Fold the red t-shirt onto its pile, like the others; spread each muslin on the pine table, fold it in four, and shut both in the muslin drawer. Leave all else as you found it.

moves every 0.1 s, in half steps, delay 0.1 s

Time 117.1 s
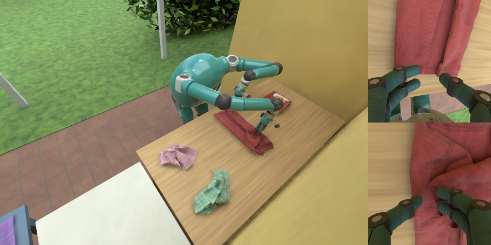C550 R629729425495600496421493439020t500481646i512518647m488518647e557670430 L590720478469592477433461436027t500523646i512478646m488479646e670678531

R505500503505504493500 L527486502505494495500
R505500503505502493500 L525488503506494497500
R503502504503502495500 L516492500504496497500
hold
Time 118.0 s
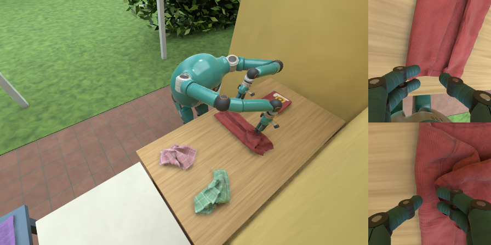C550 R630730426500600500419500441020t500481646i512518647m488518647e555670428 L596717479473594479436466431027t500523646i512478646m488479646e671675535

R502512502
R502512502
R500512500
R500512500
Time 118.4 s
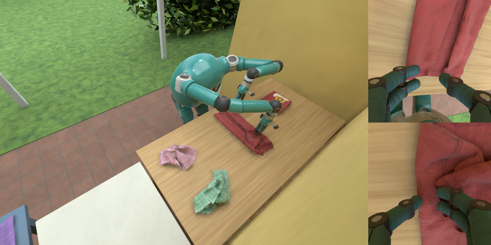C550 R630732427500600500419500441020t500481646i512518647m488518647e556672428 L596717479473594479435466432027t500523646i512478646m488479646e671675535

R502512500
R502512502
R502510500
R502510500
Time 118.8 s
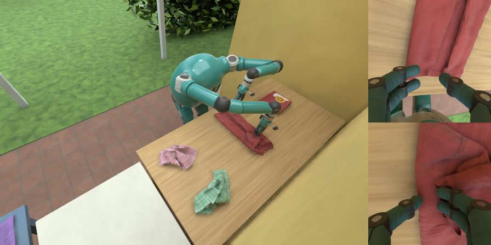C550 R631735427500600500419500441020t500481646i512518647m488518647e556673428 L596717479473594479435466432027t500523646i512478646m488479646e671675535

R502512500
R500512502
hold
hold
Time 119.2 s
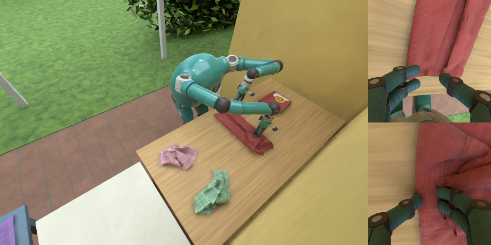C550 R631737427500600500419500441020t500481646i512518647m488518647e556674428 L596717479473594479435466432027t500523646i512478646m488479646e671675535

hold
R500480500502502500500t500493500i500508500m500508500 L526496484504494499500t500505500i500495500m500495500
R500460498502506498500t500491500i500511500m500511500 L552490468508488499500e504492514
R499452496500508498500t500493500i500509500m500509500 L561490463508484499500e502492512
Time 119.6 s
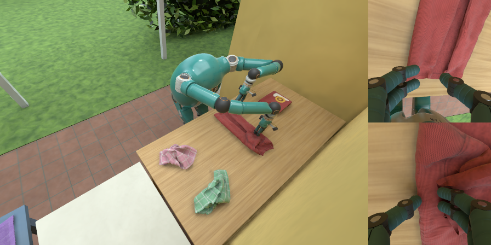C550 R631734427500600501418500442027t500478646i512521647m488521647e556674428 L600717477473594480437468429032t500525646i512476646m488477646e671675535

R497456496500506500500i500503500m500503500 L557490462508484497500m500498500e500494502
R497464496500506500500 L551494463508484497500e497494492
R495476497502510500500 L545496461508484497500
R495480495502518500500 L539498462508484499500
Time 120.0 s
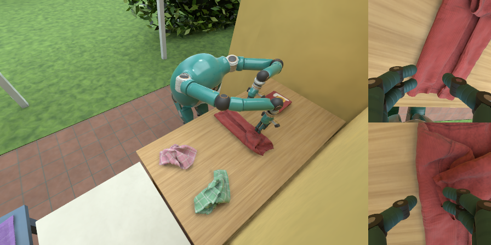C550 R630726426501600500415501447037t500473646i512527647m488527647e555669428 L612715469477596483446473420037t500528646i512474646m488474647e671673536

R495484491504528497500 L535498463506482499500
R492490485506532497500 L533500463504480499500
R487490482506534497500 L533500463504480499500
R485492478506534497500 L532502465506482499500
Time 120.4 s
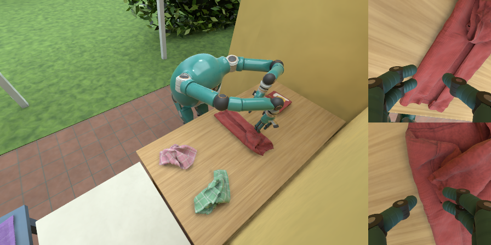C550 R629723424502600503406503465037t500473646i512527647m488527647e553668427 L620715461479597485457477413037t500528646i512473646m488474647e670673532

R483492476506532497500 L530502466504482501500
R478494471506532497500 L529502464504480501500
R477494469504532497500 L528502466506480499500
R475494465504532499500 L526502468506480499500
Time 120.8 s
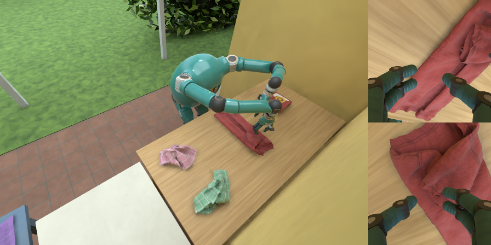C550 R626721419505600506401506487037t500473646i512527647m488527647e548667422 L626715454480597486469480407037t500528646i512473646m488474647e669674528

R472494461506532497500e469492480 L526504468504480499500
R470496460506534497500 L522506469504482499500
R470496458506534497500 L520506469504482501500
R467500454506532497500 L518506471504480501500
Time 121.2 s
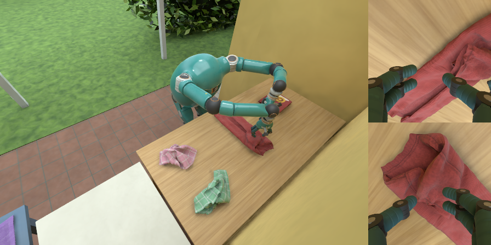C550 R619720410509599508401508515037t500473646i512527647m488527647e541666418 L632716447482598487484484403037t500528646i512473646m488474647e667674523

R470500456504530497500 L517506475504482499500
R480500472502518500500 L510504484504490499500
R493500491502506500500 L503502494502496500500
R500500500
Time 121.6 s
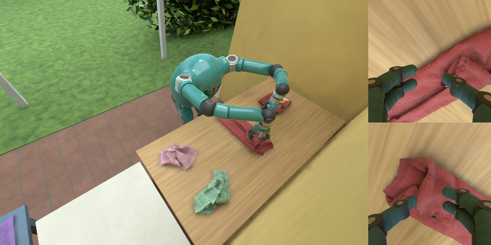C550 R614720402512599509406508532037t500473646i512527647m488527647e535666414 L635717442483598489494487401037t500528646i512473646m488474647e665674519

hold
B501500500
B508500500
B518500500
B523500500
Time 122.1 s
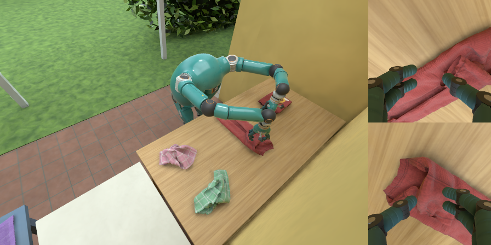C550 R615719402512599509406509532037t500473646i512527647m488527647e535666413 L635717442483598488495487401037t500528646i512473646m488474647e665674518

B517500500
hold
hold
hold
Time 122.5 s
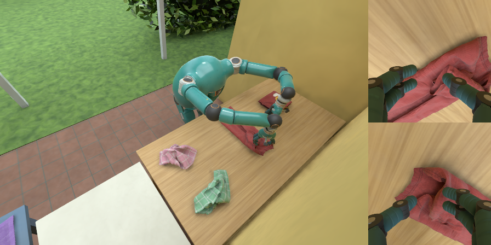C550 R620721395512599509406508532037t500473646i512527647m488527647e539666407 L640718435483598489495488401037t500528646i512473646m488474647e670674513

hold
hold
hold
hold
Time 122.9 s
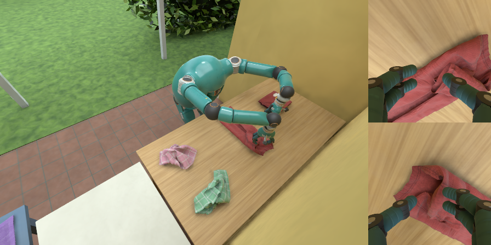C550 R619720396512599509406508532037t500473646i512527647m488527647e539666408 L639717436483598488495487401037t500528646i512473646m488474647e669674513

R502504498502510500500 L504506483502490500500
R503508492502520502500 L507512467504478501500
R503512490504522501500 L509512460505474503500
R503510492504522501500 L509512460504474501500
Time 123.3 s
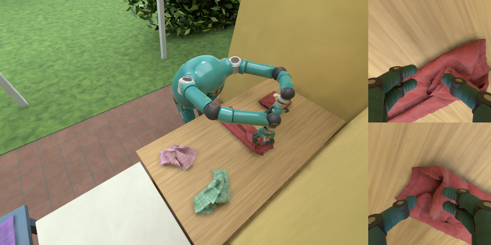C550 R619721395512599509408508539037t500473646i512527647m488527647e539667408 L640719433484598489502489401037t500528646i512473646m488474647e668675510

R503508494504524501500 L509512460504474501500
R501508494504524501500 L509512460504474501500
R501510492502522502500 L509512460504474501500
R503510492502522502500 L509514460504474501500
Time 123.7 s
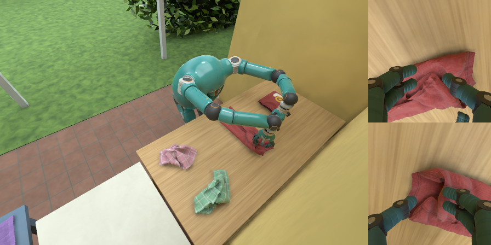C550 R620723394513599510416505555037t500473646i512527647m488527647e540668408 L642721424484598489522492403037t500528646i512473646m488474647e664676503

R503510492504522501500 L509514462504474501500
R503510492504524501500 L509512460504474501500
R503510492504524501500 L509512460504474501500
R503510492504522499500 L509512460504474501500
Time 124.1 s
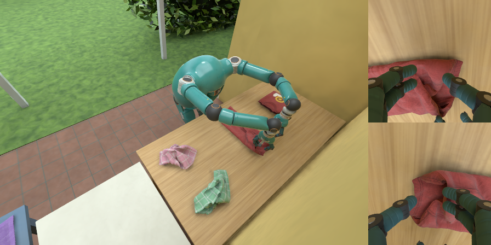C550 R620724392513599510425503566037t500473646i512527647m488527647e541669408 L644724417485598489538496408037t500528646i512473646m488474647e658676496

R503510494502522500500 L509512460504474501500
R501508494502522502500 L507512463504476499500
R501504496 L505508477502484500500
R502502498500504500500
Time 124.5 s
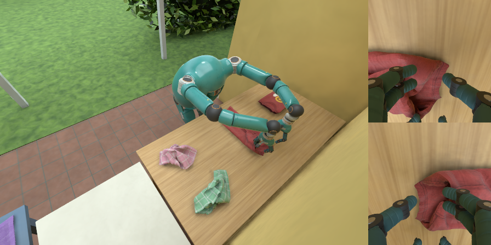C550 R621727391514598510438501578037t500473646i512527647m488527647e542670409 L646726408485598490556500417037t500528646i512473646m488474647e649677487

hold
R500500500500500500500
hold
R499504496 L499504496
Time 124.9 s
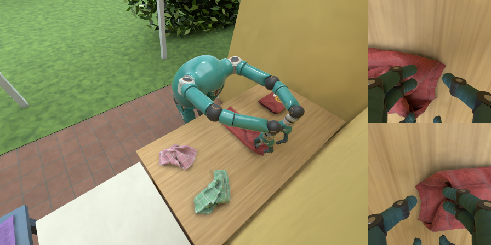C550 R621727390514599510441500581037t500473646i512527647m488527647e542670409 L647727407486598490559500420037t500528646i512473646m488474647e648677486

R503510492498500502500 L501510492502502498500
R505514489499500504500 L502516488503502495500
R505516489499500504500 L502516488503500494500
R504516487497500505500 L500516488
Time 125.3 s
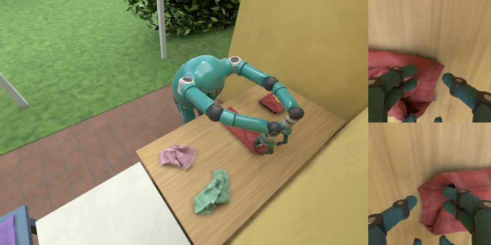C550 R621728389513599509441500581037t500473646i512527647m488527647e544671410 L647728406487599491559500419037t500528646i512473646m488474647e645677484

R502516488497500505500 L500514488501500496500
R501512492 L503510492
L501504496
L500502498
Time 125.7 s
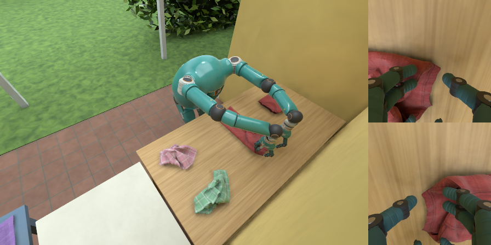C550 R622732386510599508441499581037t500473646i512527647m488527647e548673412 L648732403490599493559500419037t500528646i512473646m488474647e640678481

hold
hold
R502504500 L500504500
R504512499 L500512500
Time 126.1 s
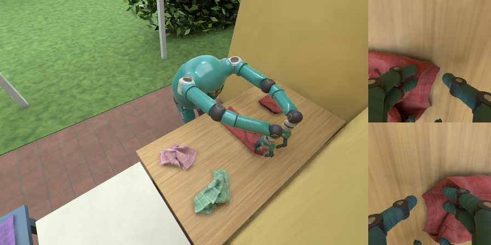C550 R622732386510599508441500581037t500473646i512527647m488527647e547673411 L648732403490599492559500419037t500528646i512473646m488474647e640678480

R504518499 L500516500
R502518500 L498518500
R502512500 L498512498
L500506500
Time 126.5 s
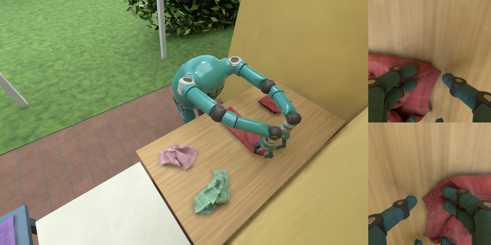C550 R623736386510599508441500581037t500473646i512527647m488527647e548675412 L647736403490599492559500419037t500528646i512473646m488474647e640680481

hold
hold
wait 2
R500504500 L500504498
R500506502 L500506498
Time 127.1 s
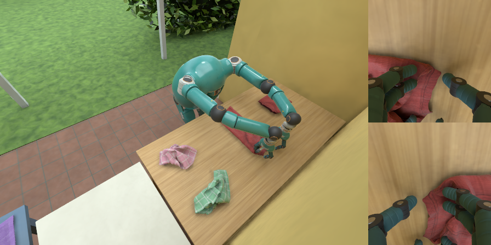C550 R623736386510599508441500581037t500473646i512527647m488527647e549675412 L647736403490599492559500419037t500528646i512473646m488474647e641680481

R500506502 L498506500
R500506500 L500506500
R500506500 L500506500
R502506500 L500506500
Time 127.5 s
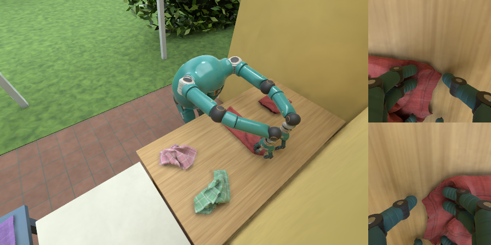C550 R623737386510599508441500581037t500473646i512527647m488527647e548676412 L647737403490599492559500419037t500528646i512474646m488474646e640681480

R502506500 L500506500
R500506500 L500506498i500499501
R500506500
Lm500499500
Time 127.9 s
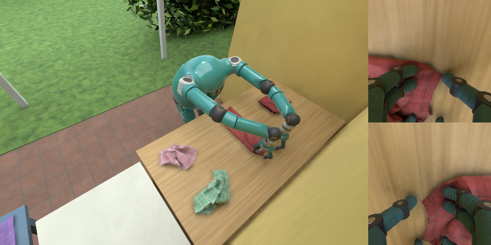C550 R623738386510599508441500581037t500473646i512526646m488527647e549676412 L647737403490599493559500419037t500528646i512474646m488474646e640681480

hold
hold
Rt500506500i500496501m500494500 Lt500494500i500504501m500504500
hold
Rt500505500i500495500m500494500 Lt500494499i500504500m500505500
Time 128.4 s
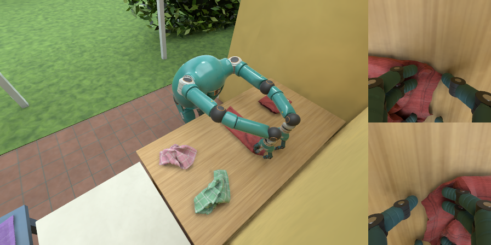C550 R623738386510599508441499581035t500474646i512526646m488526647e549676412 L647737403490599493559500419035t500526646i512474646m488474646e640681480

Rt500506500i500495500m500494500 L502508498t500494500i500505500m500505500
Rt500505500i500495500m500494500 Lt500495500i500505500m500505500
Rt500505500i500495500m500494500 Lt500495500m500505500
Rt500505500i500495500m500494500 L502506498t500495500i500504501m500505500
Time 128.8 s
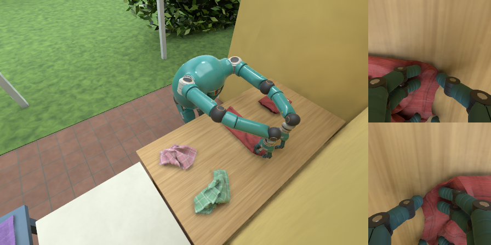C550 R623738387510599508441499581019t500482646i512520646m488517647e549676412 L647737403490599493559500419021t500518646i512480646m488480647e640681480

Rt500505500i500495500m500494500 Lt500495500m500505500
Rt500505500m500494500 Lt500495500i500504501m500505500
Rt500505500i500496501m500494500 Lt500495500i500504500m500505500
Rt500505500i500496501m500494500 Lt500495500i500505500m500505500
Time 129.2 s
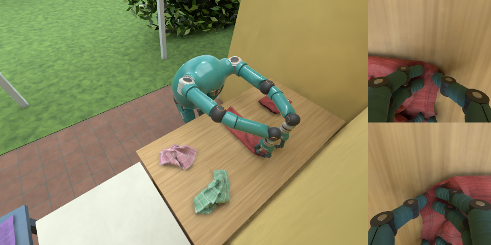C550 R623738387510599508441500581008t500488646i512516646m488510647e549676412 L647737403490599493559500419011t500512646i512484646m488486647e640681480

Rt500505500i500496501m500494500 Lt500495500m500505500
Rt500505500i500495500m500494499 Lt500495500i500504501m500505500
Rt500505500i500495500m500494499 Lt500495500i500504501m500506500
R502508498t500506500i500494500 L502508500t500494500i500504501m500506500
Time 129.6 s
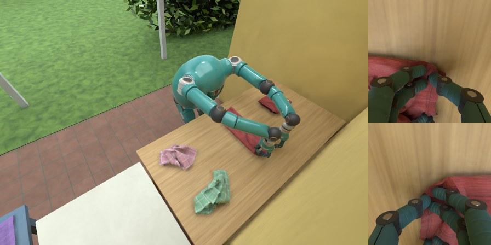C550 R623738387510599508441500581000t500494646i512511647m488504647e549676412 L647737403490599493559500419000t500507646i512487647m488491647e640681480

Ri500495500 Li500505500m500506500
Ri500495500 L502508498i500501499m500506499
Ri500495500 Lt500490495i500508497m500508496
Rt500505497i500499499 Lt500478487i500517492m500516491
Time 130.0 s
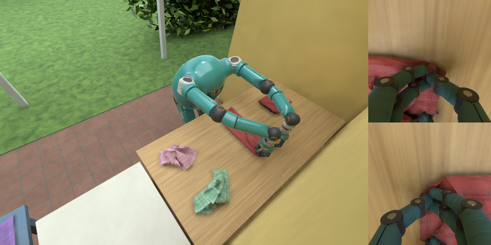C550 R623738387510599508441500581000t500496647i512507647m488504648e549676412 L647737403490599492559500419000t500504647i512489647m488496647e640681480

R500506498t500517491i500490495m500486493 L502506500t500470479i500525488m500523486
Rt500527482i500482490m500478487 L502506500t500470478i500526487m500523486
Rt500531477i500478487m500473483
R502504500t500527479i500480489m500474484
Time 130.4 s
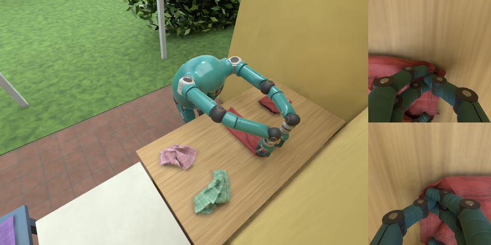C550 R623738386510599508441500581000t500502644i512502644m488502646e549677412 L647737402490599492559500419000t500500644i512489646m488499645e640681480

R502504500t500524482m500477486
Rt500518486i500486492m500483490 L502508500
R500504500i500488493m500485491
L502506500
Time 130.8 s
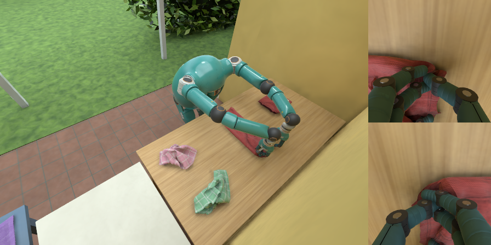C550 R623739386510599508441500581000t500510640i512496641m488493642e549677412 L647737402490599492559500419000t500500644i512489646m488500645e640681480

R502504500t500515488
R502504500t500515489
hold
R500506500
L502508500t500473480
hold
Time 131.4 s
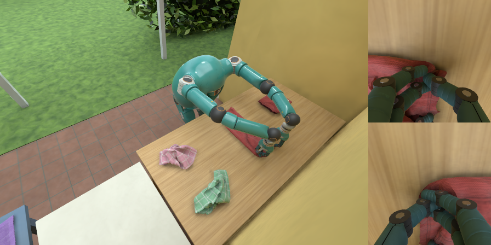C550 R623739387510599508441500581000t500511639i512496641m488493642e549677412 L647737403490599492559499419000t500499644i512489646m488500645e640681480

R502506498
hold
R502508500 Lm500519488
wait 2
L502506500
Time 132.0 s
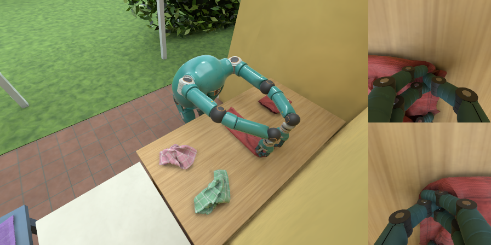C550 R623739387510599508441500581000t500512639i512496641m488493642e549677412 L647737403490599492559499419000t500499644i512489646m488501644e640681480

hold
Rt500514489 L502508498
hold
L502506500t500474481
hold
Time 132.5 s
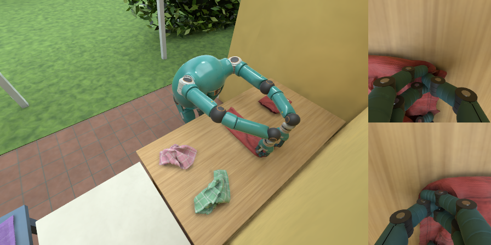C550 R623739387510599508441500581000t500512638i512495640m488493642e549677412 L647737402490599492559499419000t500497643i512489646m488502644e640681480

Lm500518489
L502508500
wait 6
R500498500 L502500500
R500490500 L500492500
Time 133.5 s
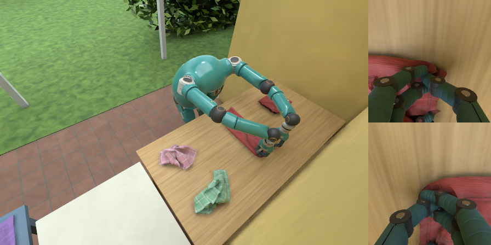C550 R623739387510599508441500581000t500512638i512495640m488493642e549677412 L647737403490599492559499419000t500497643i512490646m488502644e640681480

R500482502 L500486500
R498478502 L498482502
R496480503 L498480502
R498482502 L498482502
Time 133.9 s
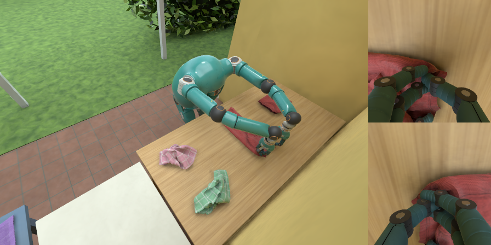C550 R623736387510599508441500581000t500512639i512495641m488493642e548675412 L647734403490599492559500419000t500497643i512490647m488502644e641680481

R500480502 L498484500
R500480502 L500484502
R498488500 L500490502
L500496500
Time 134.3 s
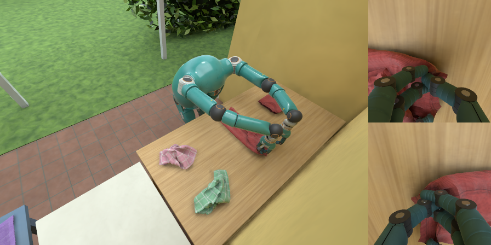C550 R623732387510599508441500581000t500512639i512495641m488493642e548673412 L646731403490599492559500419000t500497643i512490647m488502644e641678481

R500502500
hold
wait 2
Rt500483507i500512506m500511504
Rm500511505
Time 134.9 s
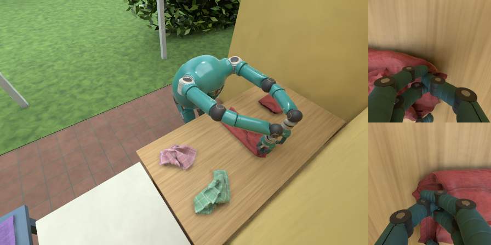C550 R623732387510599508441500581000t500512638i512495641m488493642e548673412 L646730403490599492559500419000t500497643i512490647m488502644e641677481

hold
Rt500486506
Ri500511505
Rt500486506m500509504
Rt500486505i500512505m500510504
R500498500498500502500t500480506i500518505m500517504
